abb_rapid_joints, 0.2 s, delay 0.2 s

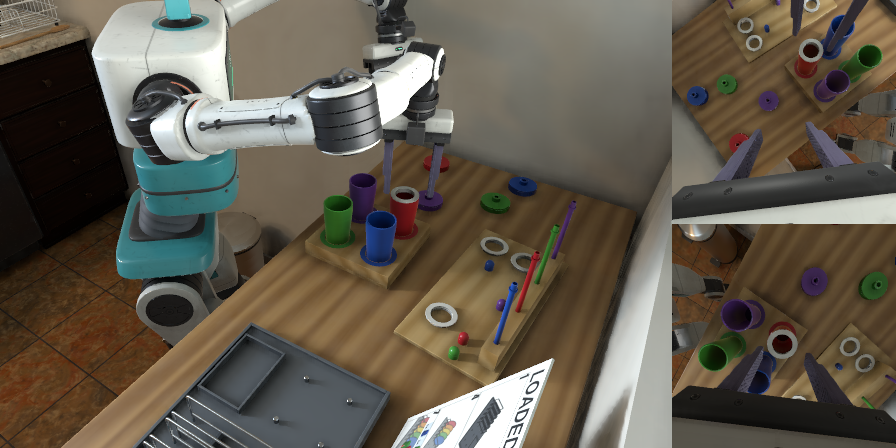R joints 109 35 -107 96 -75 83 -16, 479 -164 1003, 0 0 -100, 96 -29 0, 76. L joints 107 28 -98 89 -72 76 -12, 508 55 1049, 8 -25 -97, -95 -31 0, 80. Torso joints 384. Base. Camera 194 -978 1578, 13 77 -62, 99 -16 1
T_ROB_R: MoveAbsJ [109.4,35.5,-106.8,95.9,-74.9,83.3,-15.7], vmax, fine, tool0;
T_ROB_R: g_MoveTo 75.6;
T_ROB_L: MoveAbsJ [107.3,27.9,-97.9,89.0,-71.6,75.8,-12.5], vmax, fine, tool0;
T_ROB_L: g_MoveTo 79.8;
Set_torso [384.5];
Set_base [0.0,0.0,0.0];

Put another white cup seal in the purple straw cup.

T_ROB_R: MoveAbsJ [112.9,47.6,-109.2,95.3,-75.0,86.7,-27.7], vmax, fine, tool0;
T_ROB_L: MoveAbsJ [107.2,27.9,-98.0,89.0,-71.7,75.8,-12.4], vmax, fine, tool0;
